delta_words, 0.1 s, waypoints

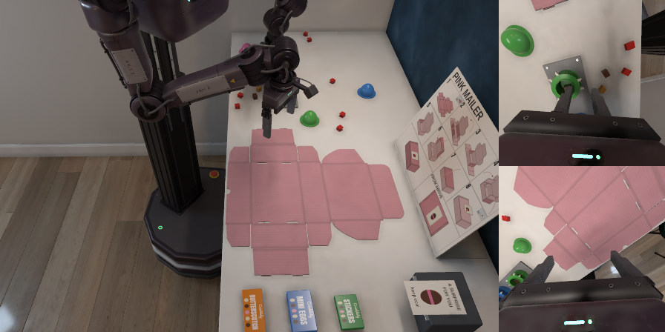R 78 714 789, 0 100 0, -58 0 -81, 110. L 80 809 1120, 0 100 0, -95 0 32, 36. Base. Camera 1698, 0 75 66, 100 1 0

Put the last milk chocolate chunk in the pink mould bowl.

R left 1 away 1 tipaway 0 L left 1 away 1 tipaway 0 B427520437
